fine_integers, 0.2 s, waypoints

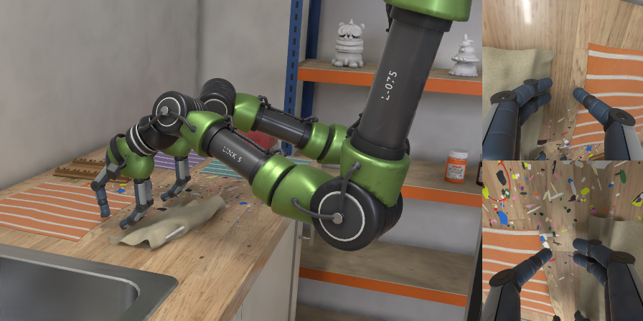R 579 -77 947, 25 1 -97, -97 -1 -25, 28, tips 0 -23 145, 12 22 146, -12 22 146. L 583 89 947, 25 0 -97, 97 1 25, 28, tips 0 23 146, 12 -22 147, -12 -23 147. Base. Camera 86 950 1330, 28 -92 -27, -95 -30 5
57896,-7728,94690,-20967,20767,-2581,2805,0,-2329,14530,1152,2220,14641,-1152,2154,14643,58267,8939,94679,20728,21012,2576,2850,0,2329,14574,1151,-2210,14665,-1152,-2252,14713,0,0,0

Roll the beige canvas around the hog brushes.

56844,-7781,95796,-21678,21466,-1339,2788,0,-2269,14516,1152,2270,14684,-1152,2144,14648,57189,8992,95784,21449,21736,1326,2843,0,2325,14578,1152,-2154,14667,-1151,-2156,14712,7,-29,1
